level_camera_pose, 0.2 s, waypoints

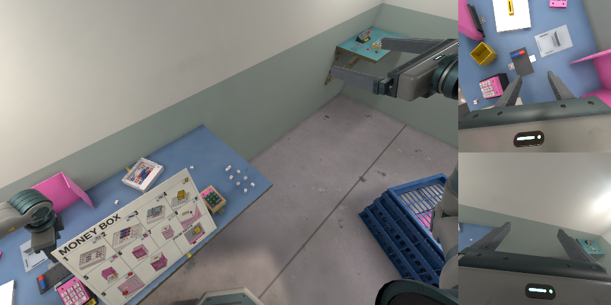R 306 233 471, -32 29 90, 87 -28 41, 128. L -590 758 198, -27 95 -15, -50 0 87, 70. Base. Camera 855, 0 77 63, 100 0 0
R576558368468529590587472541128 L353690299473595485450500587070 B500500500

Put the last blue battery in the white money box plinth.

R577558368 L342698279474594479437500577070
